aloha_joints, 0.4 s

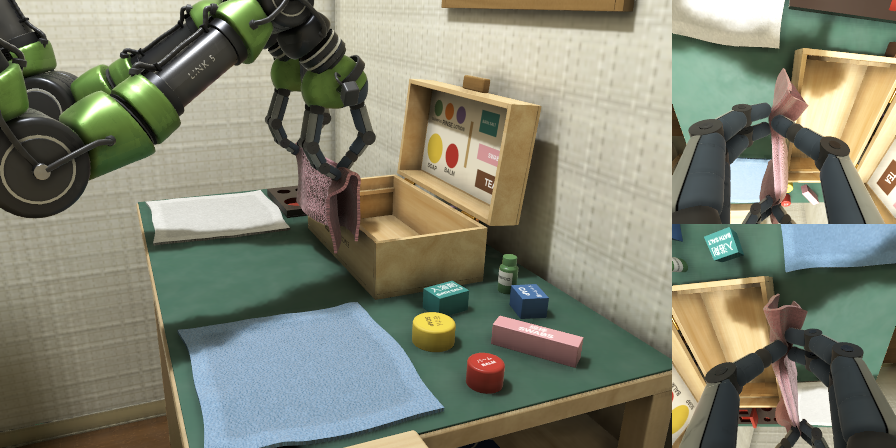R joints -18 15 108 -12 -81 -165, 584 -82 177, 5 0 -100, -100 -1 -5, 0, tips 0 -5 140, 12 9 144, -12 10 145. L joints -18 15 108 -13 -81 -165, 585 84 178, 5 0 -100, 100 0 5, 0, tips 0 -4 140, 12 -21 145, -12 -21 145. Torso joints 634. Base. Camera 299 -868 397, 32 89 -34, 94 -34 0
[-0.319, 0.262, 1.885, -0.224, -1.422, -2.872, 0.00, 0.000, -0.004, 0.140, 0.012, -0.021, 0.145, -0.012, -0.021, 0.145, -0.317, 0.260, 1.885, -0.210, -1.418, -2.880, 0.00, 0.000, -0.005, 0.140, 0.012, 0.009, 0.144, -0.012, 0.010, 0.145, 0.634, 0.000, 0.000, 0.000]

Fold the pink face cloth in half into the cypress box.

[-0.297, 0.315, 1.767, -0.223, -1.311, -2.870, 0.00, 0.000, -0.024, 0.125, 0.012, 0.000, 0.136, -0.012, 0.000, 0.137, -0.299, 0.311, 1.769, -0.213, -1.308, -2.881, 0.00, 0.000, 0.015, 0.128, 0.012, -0.009, 0.135, -0.012, -0.010, 0.134, 0.634, 0.000, 0.000, 0.000]
